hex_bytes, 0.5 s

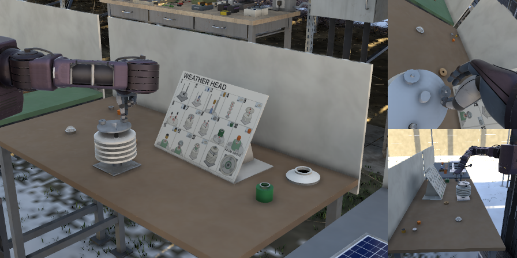R -244 612 1712, 0 100 0, -4 0 100, 33, tips 13 16 104, 20 62 105, 6 62 105, -8 33 53, -19 33 47. Base. Camera 791, 0 36 93, 100 1 0

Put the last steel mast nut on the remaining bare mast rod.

7FE80679F8008008009A28008008008008008008008008008037FD80E8017FD81F800800800
